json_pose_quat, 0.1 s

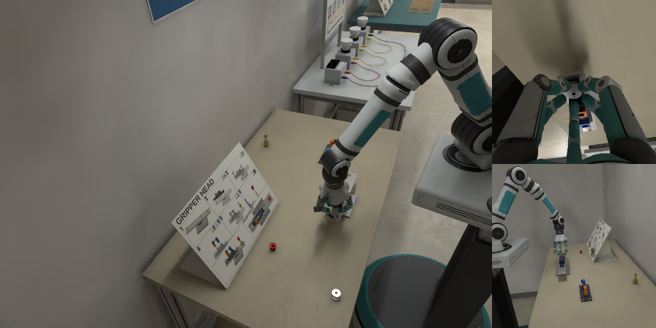R 388 272 96, 2 -19 -98, 46 -87 17, 28, tips 0 -23 145, 21 -6 145, 13 18 146, -13 18 147, -21 -6 146. Base. Camera 112 1067 1004, 49 -59 -64, -82 -57 -9
{"arm": {"position": [0.388, 0.272, 0.096], "rotation": [0.093, 0.966, 0.239, -0.014], "gripper": 0.028, "thumb": [0.000, -0.023, 0.145], "index": [0.021, -0.006, 0.145], "middle": [0.013, 0.018, 0.146], "ring": [-0.013, 0.018, 0.147], "little": [-0.021, -0.006, 0.146]}, "base": [0.000, 0.000, 0.000]}

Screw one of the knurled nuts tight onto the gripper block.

{"arm": {"position": [0.387, 0.271, 0.096], "rotation": [0.089, 0.888, 0.450, -0.033], "gripper": 0.033, "thumb": [0.000, -0.024, 0.145], "index": [0.023, -0.006, 0.145], "middle": [0.015, 0.021, 0.146], "ring": [-0.015, 0.021, 0.147], "little": [-0.024, -0.007, 0.147]}}
